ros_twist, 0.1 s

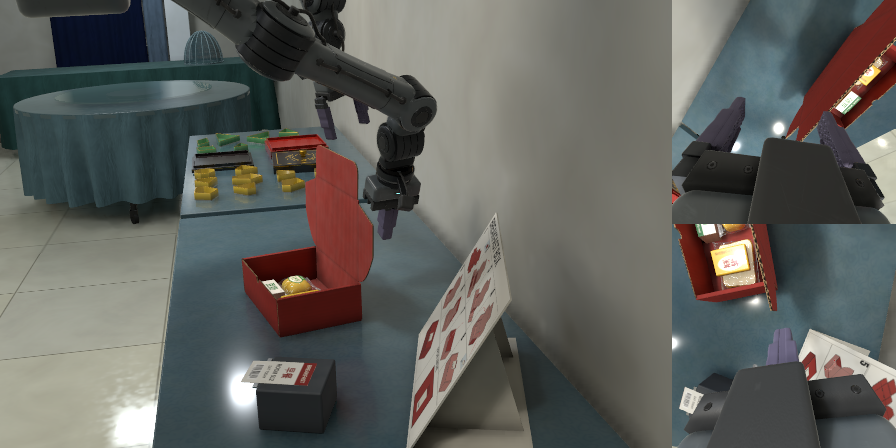R 520 -138 1011, -5 37 -93, 99 13 0, 0. L 528 165 1166, 21 3 -98, -87 -46 -20, 94. Base. Camera 107 -1515 1479, 21 93 -30, 97 -24 -4

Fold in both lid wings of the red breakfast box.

right_twist: {linear: {x: 0.000, y: 0.000, z: 0.000}, angular: {x: 0.00, y: 0.00, z: 0.00}}
right_gripper: {position: 0.000}
left_twist: {linear: {x: -0.020, y: 0.002, z: -0.090}, angular: {x: 0.00, y: 0.00, z: 0.00}}
left_gripper: {position: 0.094}
cmd_vel: {linear: {x: 0.000, y: 0.000}, angular: {z: 0.00}}
